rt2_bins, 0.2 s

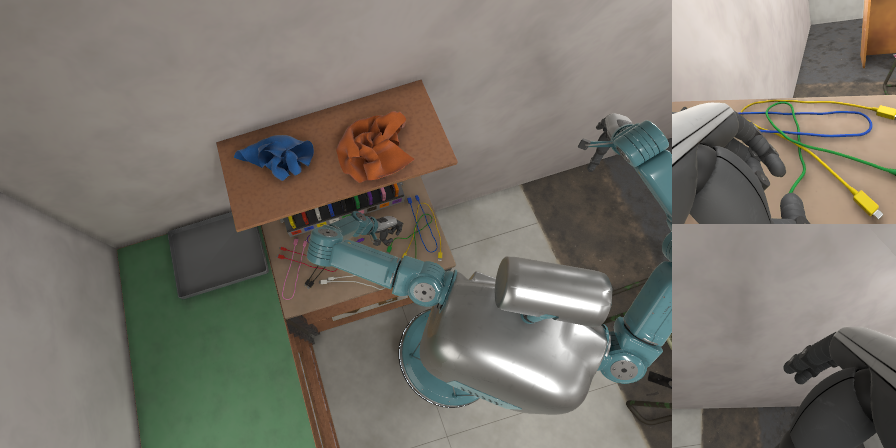R 472 -23 654, 0 0 -100, 100 0 0, 96, tips 15 -12 123, 21 106 124, 4 106 125. L 260 396 54, -22 -41 -88, -94 33 8, 10, tips 18 -29 106, 18 -65 108, 7 -44 74. Base. Camera -226 274 1653, 27 21 -94, 39 -92 -9

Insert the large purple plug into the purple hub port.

0 128 128 128 128 128 128 0 128 128 128 128 128 128 128 128 128 127 136 128 127 126 140 227 128 128 128 128 128 128 128 128 128 128 128 128
